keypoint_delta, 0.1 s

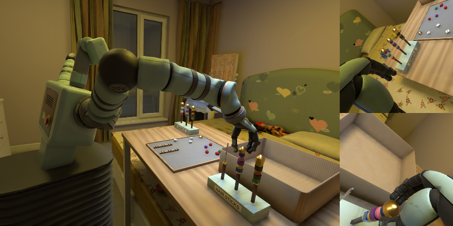R 245 238 539, -1 100 0, 99 1 17, 30, tips 13 18 104, 17 61 106, 4 61 105. L -238 132 1264, 0 100 0, -100 0 -4, 81, tips 13 10 103, 18 -89 104, 3 -90 105. Base. Camera 1209, 1 23 97, 100 -5 0

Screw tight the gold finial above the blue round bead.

R500500500514501481488500519t499500500i500500500m500500500 L500500499501499501501500501 B500500500
